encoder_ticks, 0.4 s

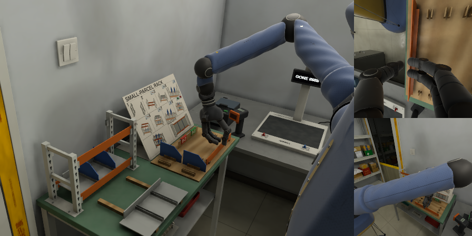R joints 120 52 -134 113 -78 24 141, 585 -413 48, -34 0 -94, 94 0 -34, 8, tips 0 -34 177, 15 -4 167, -15 -4 167. Torso joints 608. Base. Camera 150 787 769, 43 -79 -44, -86 -50 6
3410,2645,520,3331,1165,2326,3658,8,0,-34,177,15,-4,167,-15,-4,167,608,0,0,2048

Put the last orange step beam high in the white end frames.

3388,2644,521,3327,1179,2310,3660,8,0,-34,177,15,-4,168,-15,-4,167,608,0,0,2048
